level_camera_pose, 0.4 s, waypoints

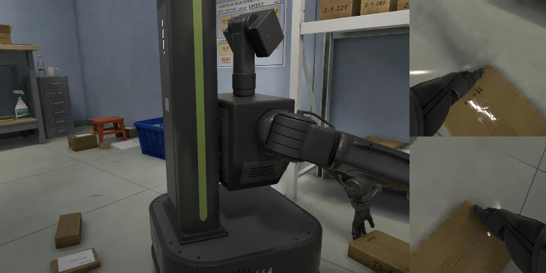R 678 601 828, -27 69 67, 51 69 -51, 19, tips 53 77 71, 26 106 94, 5 112 100, -17 106 95, -38 90 82. L 593 602 970, 48 69 -54, 22 -69 -69, 21, tips 56 -75 73, 27 -106 94, 5 -112 100, -17 -106 96, -38 -90 82. Base. Camera 673, -1 22 97, 100 3 0
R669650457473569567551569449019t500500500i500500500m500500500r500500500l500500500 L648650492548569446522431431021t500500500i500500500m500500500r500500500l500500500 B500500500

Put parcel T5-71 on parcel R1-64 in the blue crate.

R669643458472568568551571450003t498501500i500495503m500495503r501495503l501496502 L649643491548568445522430432006t496498499i499507504m500507504r500505503l501505503 B500501500
